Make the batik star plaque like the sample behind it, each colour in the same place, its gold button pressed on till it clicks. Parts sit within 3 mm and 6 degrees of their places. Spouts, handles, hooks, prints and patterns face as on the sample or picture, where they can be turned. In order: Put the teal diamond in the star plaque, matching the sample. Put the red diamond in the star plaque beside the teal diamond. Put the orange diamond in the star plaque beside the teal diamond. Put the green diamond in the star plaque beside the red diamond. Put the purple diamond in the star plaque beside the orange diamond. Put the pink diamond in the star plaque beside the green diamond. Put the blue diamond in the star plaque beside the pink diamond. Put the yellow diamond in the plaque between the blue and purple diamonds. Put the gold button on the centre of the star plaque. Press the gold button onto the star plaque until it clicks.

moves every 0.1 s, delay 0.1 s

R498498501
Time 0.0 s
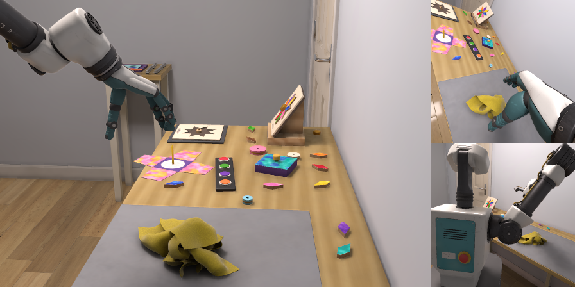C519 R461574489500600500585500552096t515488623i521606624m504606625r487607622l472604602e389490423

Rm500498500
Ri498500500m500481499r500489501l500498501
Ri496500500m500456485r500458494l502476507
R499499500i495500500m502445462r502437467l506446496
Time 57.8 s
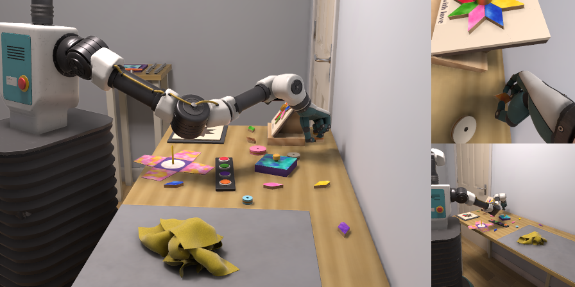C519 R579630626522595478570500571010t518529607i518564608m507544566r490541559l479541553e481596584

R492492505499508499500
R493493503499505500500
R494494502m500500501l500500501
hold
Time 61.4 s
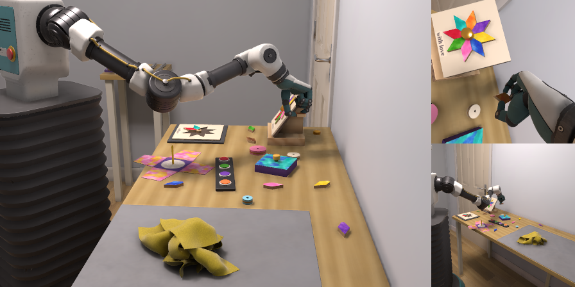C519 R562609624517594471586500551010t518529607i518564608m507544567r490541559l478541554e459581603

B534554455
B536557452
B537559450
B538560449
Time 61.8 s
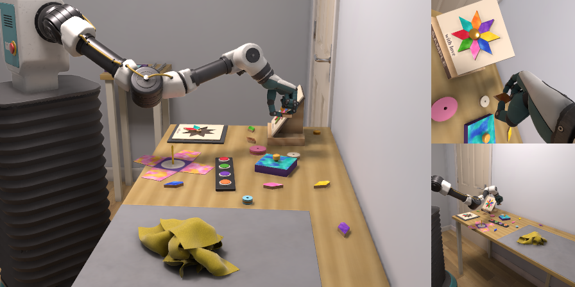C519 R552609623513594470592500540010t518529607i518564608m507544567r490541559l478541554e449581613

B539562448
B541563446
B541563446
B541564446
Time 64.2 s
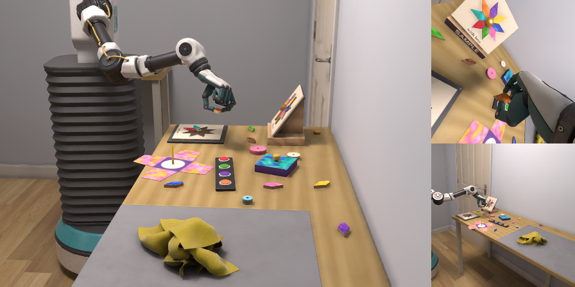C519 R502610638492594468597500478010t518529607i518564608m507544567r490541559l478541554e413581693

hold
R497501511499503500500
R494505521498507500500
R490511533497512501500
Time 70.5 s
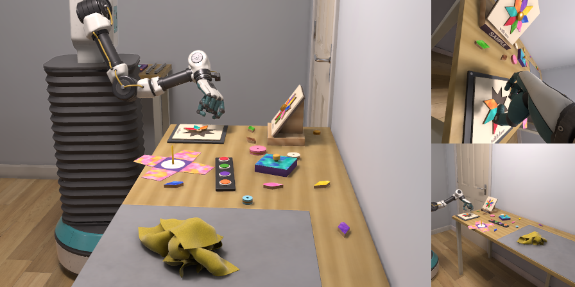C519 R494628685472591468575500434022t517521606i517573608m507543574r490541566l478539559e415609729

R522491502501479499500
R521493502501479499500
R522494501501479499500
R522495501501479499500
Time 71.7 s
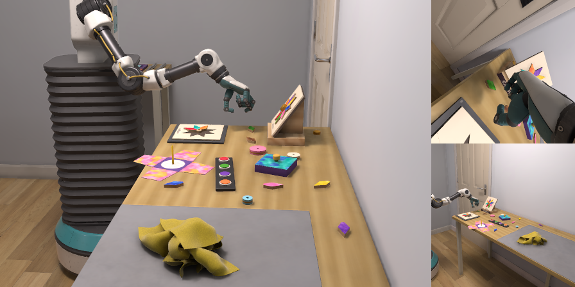C519 R523624685505593463599500515022t517521606i517573608m507543574r490541566l478539559e423599720

R519503501501482500500
R516506501501484500500
R511510501501488500500
R507512501501492500500
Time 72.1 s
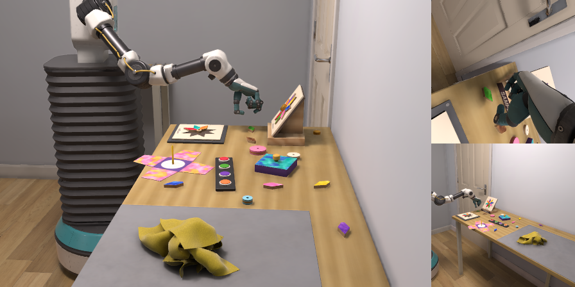C519 R532627685515593467591500542022t517521606i517573608m507543574r490541566l478539559e432592719

R503510502500496499500
R501506501
hold
R499500501500500500500
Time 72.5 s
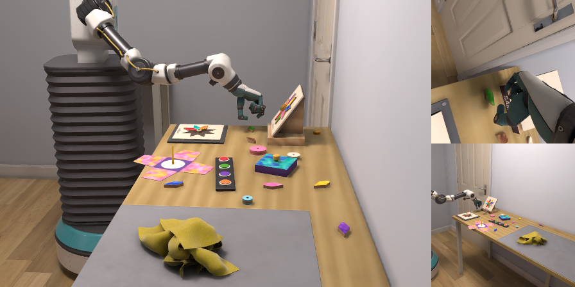C519 R534631685517593468589500546022t517521606i517573608m507543574r490541566l478539559e433592720

hold
hold
hold
R498511502
R498523503500499501500
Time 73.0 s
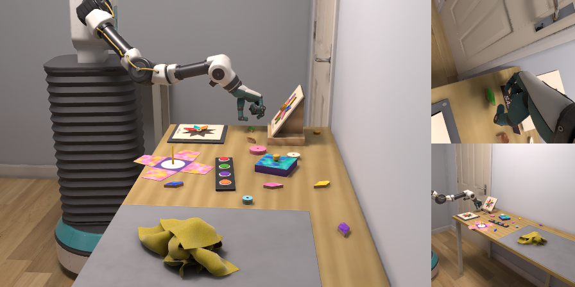C519 R534631685517593469589500546022t517521606i517573608m507543574r490541566l478539559e433591720

R498526503
R499516502
R498509502
R498504501
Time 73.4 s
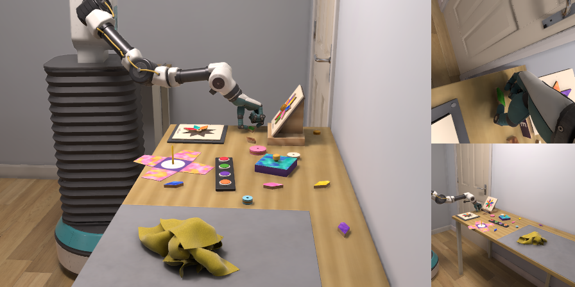C519 R534640686516594469588500547022t517521606i517573608m507543574r490541566l478539559e434592722

R499500501
hold
hold
Rt501505500i501495500
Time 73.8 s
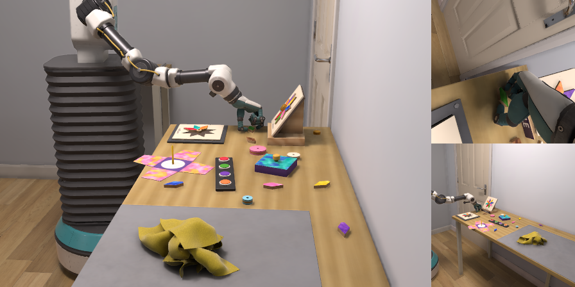C519 R534642686517594469588500547022t517521606i517573607m507543574r490541566l478539559e434592722

hold
hold
Rt500502500i500496501
Ri500496501
Rt499497500i500496501
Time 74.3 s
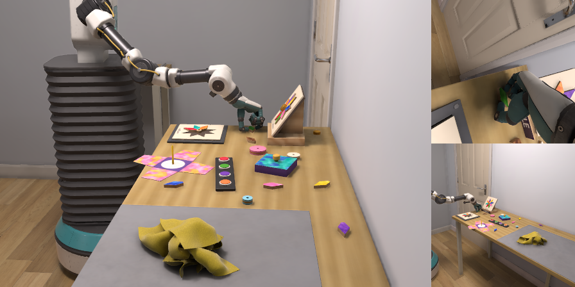C519 R534642686517594469588500547015t517526606i517568607m507543574r490541566l478539559e434592722

Ri500495500
Ri501495500
Ri501495500
Rt500499500i500496500
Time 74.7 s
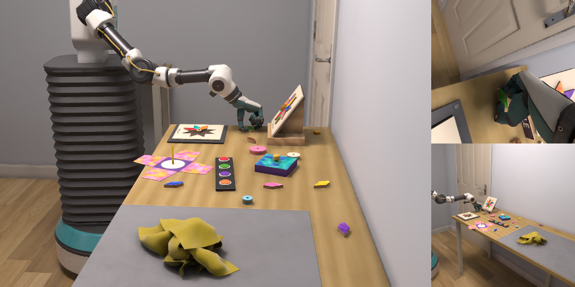C519 R534642686517594469588500547015t517524606i518563607m507543574r490541566l478539559e434592722

Rt500501500i500500501
Rt500503499i500499499
Rt501506499i501497499m500500497r500500497l501500498
Rt501506498i501495498
R498496501m500500497r500500497l501500497
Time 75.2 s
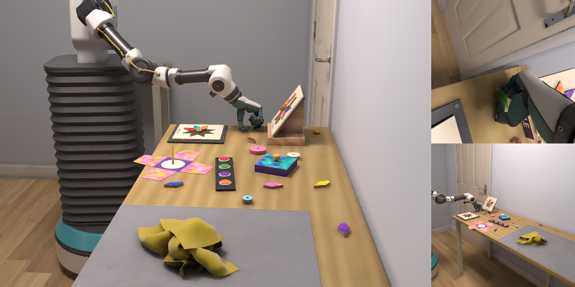C519 R534642686517594469588500547012t517525606i518561607m507544573r490541565l479539559e434592722

R499492501m500500497r500500497
R498484501500501500500t499502499i500495498m500500497l501500498
R496475500500503499500t499499499i500497498m500500497r500500497l500500498
R488470499500508500500m500500497l500500498
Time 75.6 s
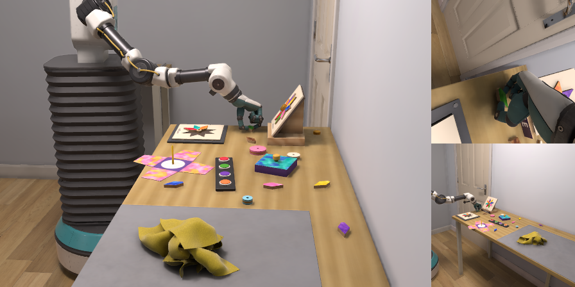C519 R534639686516594469588500547011t518527607i518562608m507544569r490540561l479539556e433592721

R480470497501514500500r500501498l500501498
R474474495502518501500
R472481495503519501500t500501499
R472486494503520501500t500502499i501497499m500501499r500501499
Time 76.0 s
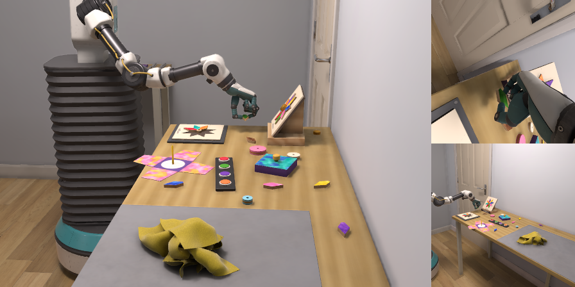C519 R527629685511594468595500532012t517525606i518561607m507544566r490541559l479540553e426596718

R472490495503520501500i501496499m500501498l500501499
R472492495503521500500t500503499i501495498r499501498
R472493495503521500500t500504499m500500498l500501498
R472495494503520500500t500503499r500501498
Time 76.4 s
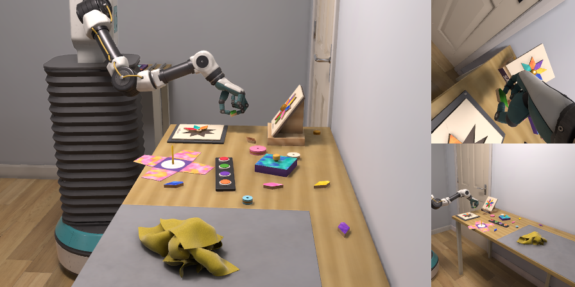C519 R516625682502595470600500505012t517526606i518561607m507545564r490542558l479541553e417600714

R472495494503520500500
R471497494503520500500t500500499i501496498r500501499
R471498495503520500500t499499499m500500501r500500501l500500501
R471499495503520500500i500497499m500500502r500499502l500499502
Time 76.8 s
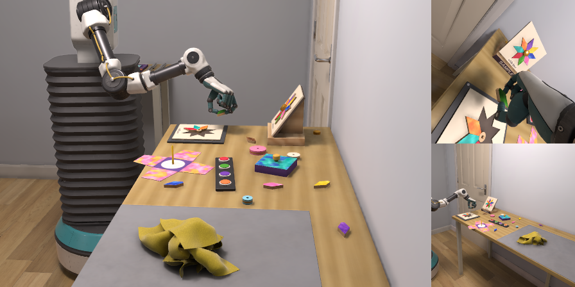C519 R505624680495597475597500477012t517527606i518562608m507544563r490543556l478542551e408601709

R471499494503521499500m500500503
R472501494502521499500r500499502
R471502494502520499500
R471503495502520499500t500501500l501500501
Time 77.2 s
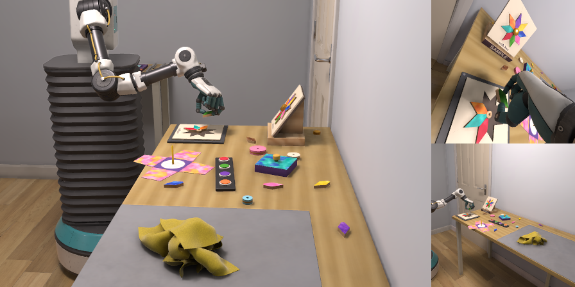C519 R493624678490598481587500451013t516525606i518561607m507544566r490542558l478541553e400600705

R471504494502520498500
R473508495502519498500
R477511495502516499500
R482514497502513499500
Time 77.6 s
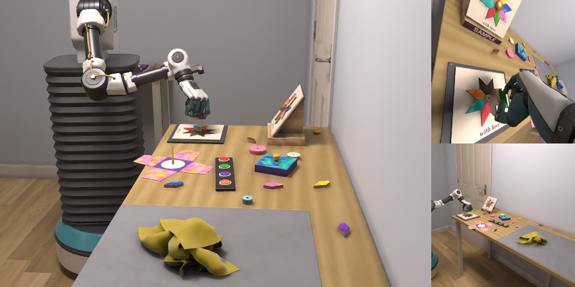C519 R482627675488598487571499430013t516525606i518561607m507544566r490541559l479541554e391598700

R488516498501509499500
R492515500500505500500
R496511501
R499505501
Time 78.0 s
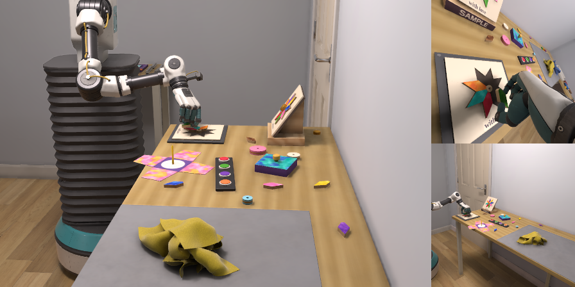C519 R476634674487599490561500421013t516525607i518561607m507544566r490541559l479541554e387599701

R500501501500500500500
hold
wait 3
R501501499501503499500
R503504498501505498500
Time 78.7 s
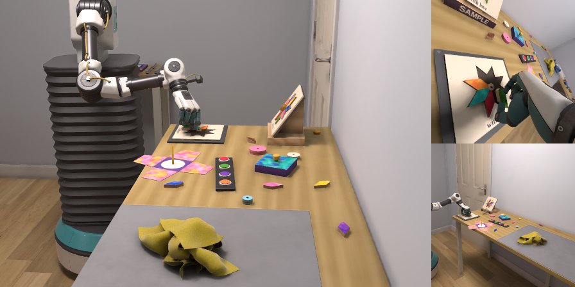C519 R476635674487599490560500420013t516525607i518561607m507544566r490541559l479541554e387600702

R503505499
R501504500500502500500
R499502501
R498501501
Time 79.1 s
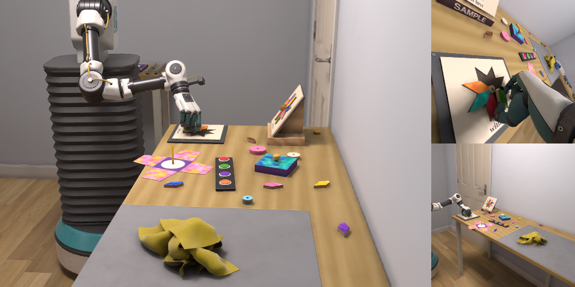C519 R477637674488599492556500417013t516525607i518561607m507544566r490541559l479541554e389602704

R498499501499499500500
R497499500
hold
R499499501
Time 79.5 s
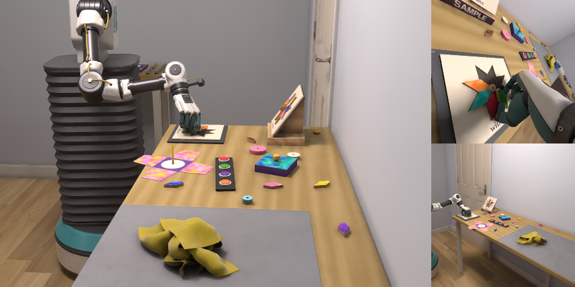C519 R476638673488599491557500418013t516525607i518561607m507544566r490541559l479541554e388602704

hold
hold
hold
R500499501499498502500i500498499
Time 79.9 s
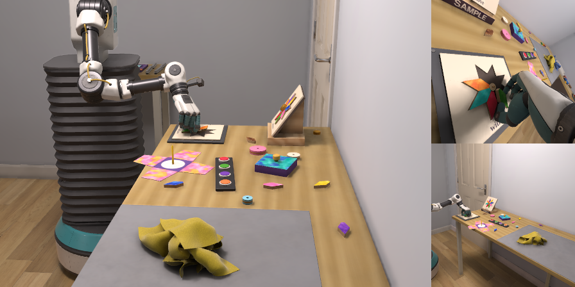C519 R476638673488599491557500418013t516525607i518561607m507544566r490541559l479541554e388602704

R500500501498497503500i500499500
Rt500499500i500501500
Rt500496500i500503500
R499497501t499494502i499505500
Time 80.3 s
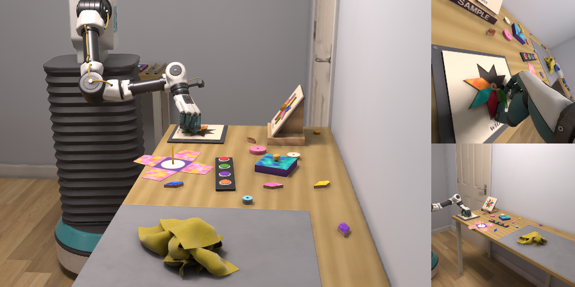C519 R476639673485598489559500419013t516525606i518562608m507544566r490541559l479541554e389603705

R499495501t499493500i499510500m500499504r500500502l500499502
R500492501t500499500m500499505r500498503l500498503
R500489500t501502499m500500506r500498504
R503484496l501499503
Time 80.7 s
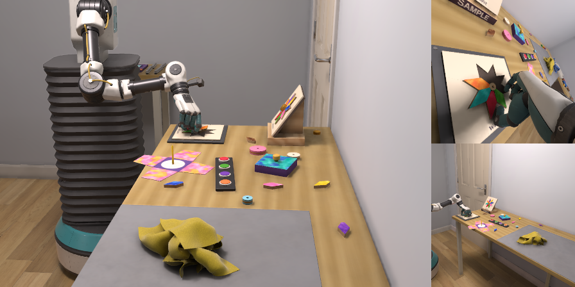C519 R476638673485598489559500419024t516518607i517571608m507543570r490541561l478540555e388602704

R506480488501501500500m500500503r500500502
R513476476501501499500r500500502
R519474465502502498500l500500501
R522474460502503496500r500501502l500500501
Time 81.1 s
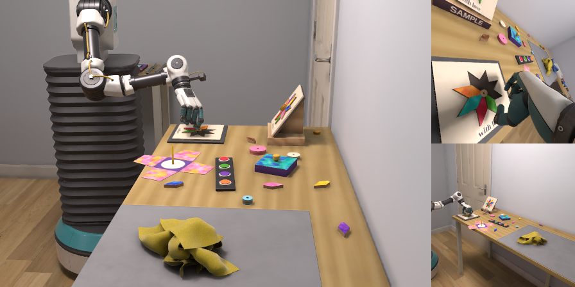C519 R479631669486598490558501419022t517521607i517573608m507544574r490540564l479539558e391597700

R522475458502503496500
R522476459502503496500
R522476459503504495500
R522475458503504494500
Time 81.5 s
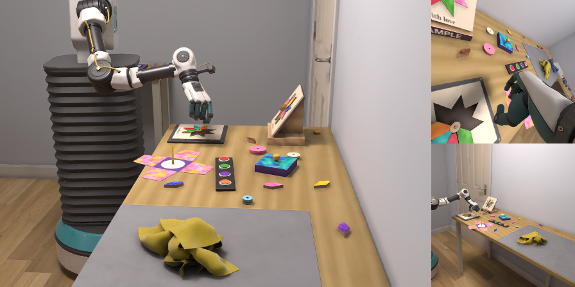C519 R488622652490599494555501417022t517521607i517573608m507543574r490540566l479539559e402590695

R520475459503504493500
R518476463503504493500
R515479469503505493500
R511483478502504494500
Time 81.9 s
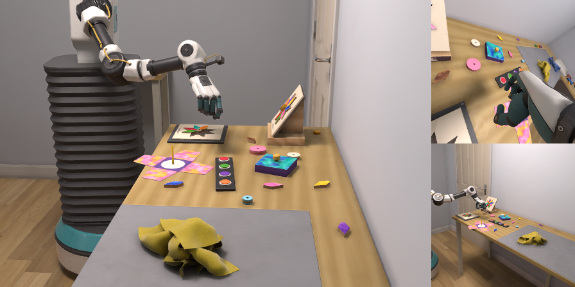C519 R497613636498600500550501414022t517521607i517573608m507543574r490540566l479539559e416582696

R507486484501503495500
R504490491500502496500
R502493495
R500496499500500499500
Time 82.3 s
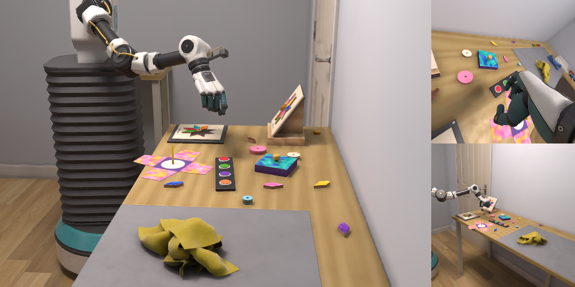C519 R501608628505600503546501411022t517521607i517573608m507543574r490540566l479539559e423577697

hold
hold
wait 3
R498498502
hold
